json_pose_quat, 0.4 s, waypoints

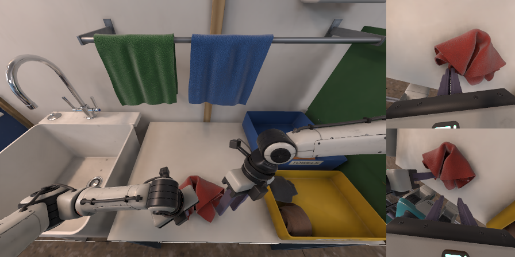R 262 -108 890, -23 27 -93, 30 -89 -34, 44. L 266 32 799, 7 -13 -99, 48 -87 14, 3. Base. Head 0 45. Camera 151 0 1358, 71 0 -71, 0 -100 0
{"right": {"position": [0.262, -0.108, 0.890], "rotation": [0.157, -0.968, -0.170, 0.094], "gripper": 0.044}, "left": {"position": [0.266, 0.032, 0.799], "rotation": [0.070, 0.966, 0.248, 0.020], "gripper": 0.003}, "base": [0.000, 0.000, 0.000], "head": [0.000, 0.787]}

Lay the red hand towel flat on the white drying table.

{"left": {"position": [0.266, 0.032, 0.800], "rotation": [0.070, 0.970, 0.233, 0.019], "gripper": 0.004}, "head": [0.002, 0.787]}
